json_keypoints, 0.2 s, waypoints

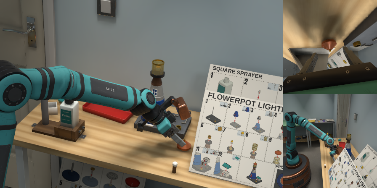R 799 -288 56, 49 -49 -72, 71 71 0, 80. Camera -545 -969 1069, 73 47 -49, 56 -82 5
{"arm": {"points": [739.8, -229.7, 142.4, 763.3, -323.7, 55.7, 833.8, -253.0, 55.7]}}

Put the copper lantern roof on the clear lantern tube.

{"arm": {"points": [751.2, -240.8, 114.4, 774.7, -334.7, 27.7, 845.1, -264.0, 27.7]}}
